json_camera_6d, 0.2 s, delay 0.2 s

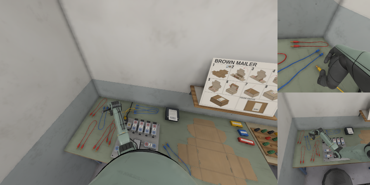R -281 193 991, -15 74 66, -38 -66 65, 15, tips 22 32 129, 23 81 130, 8 52 90, -13 49 80. Base. Head 7 46. Camera 893, 0 -70 -72
{"arm": {"position": [-0.281, 0.193, 0.991], "rotation": [-0.911, 0.154, -0.382, -0.383, -0.660, 0.646], "gripper": 0.015, "thumb": [0.022, 0.032, 0.129], "index": [0.023, 0.081, 0.130], "middle": [0.008, 0.052, 0.090], "ring": [-0.013, 0.049, 0.080]}, "base": [0.000, 0.000, 0.000], "head": [0.115, 0.801]}

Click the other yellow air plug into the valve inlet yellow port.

{"arm": {"position": [-0.283, 0.208, 1.017], "rotation": [-0.873, 0.023, -0.487, -0.377, -0.665, 0.644], "gripper": 0.015, "thumb": [0.023, 0.032, 0.129], "index": [0.023, 0.080, 0.131], "middle": [0.008, 0.052, 0.090], "ring": [-0.013, 0.049, 0.080]}, "base": [0.000, 0.000, 0.000], "head": [0.115, 0.802]}
